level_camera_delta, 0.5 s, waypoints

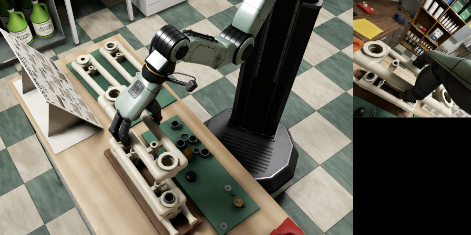R -99 828 594, 2 100 -1, -82 1 -58, 81, tips 20 6 149, 31 107 150, 8 105 150, -14 51 68. Base. Camera 1126, 0 79 61, 100 0 0

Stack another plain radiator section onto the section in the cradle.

R501506500499500501485t502541495i499480499m499478496r500500500 B500500500
